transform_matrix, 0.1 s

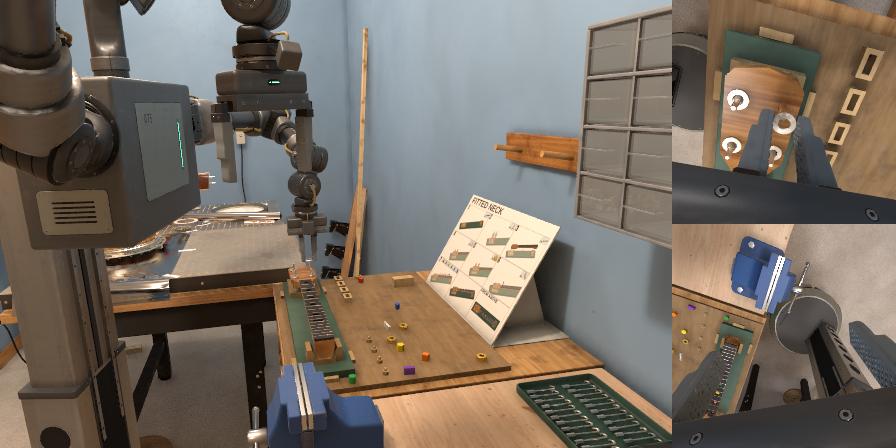R 382 -280 1342, 0 0 -100, -70 -72 0, 110. L 346 421 999, 0 0 -100, 98 21 0, 20. Base. Camera 502 -921 1417, -5 97 -23, 100 4 -4
right matrix: 0.716 -0.698 -0.002 0.382 -0.698 -0.716 0.001 -0.280 -0.002 0.001 -1.000 1.342; gripper: 0.110
left matrix: -0.214 0.977 0.002 0.346 0.977 0.214 0.001 0.421 0.000 0.003 -1.000 0.999; gripper: 0.020
base: 0.000 0.000 0.000

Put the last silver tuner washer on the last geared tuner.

right matrix: 0.716 -0.698 -0.002 0.381 -0.698 -0.716 0.000 -0.280 -0.002 0.001 -1.000 1.342
left matrix: -0.214 0.977 0.004 0.345 0.977 0.214 0.000 0.421 -0.001 0.004 -1.000 0.999; gripper: 0.000
